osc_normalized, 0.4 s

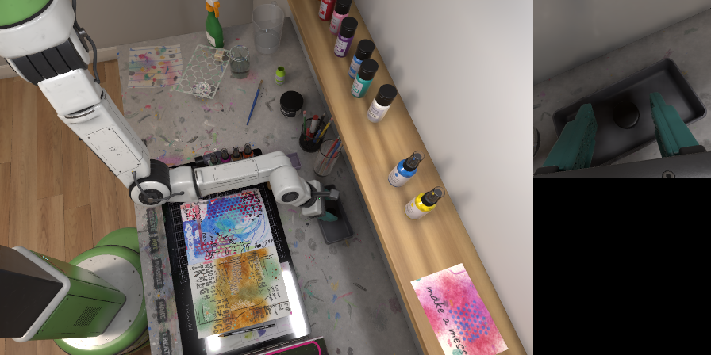R 532 -557 80, 33 -57 -75, -86 -50 0, 57. Camera 136 -539 1075, 35 18 -92, 51 -86 2

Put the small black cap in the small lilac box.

[0.028, -0.046, -0.214, 0.000, 0.000, 0.000, -0.21]
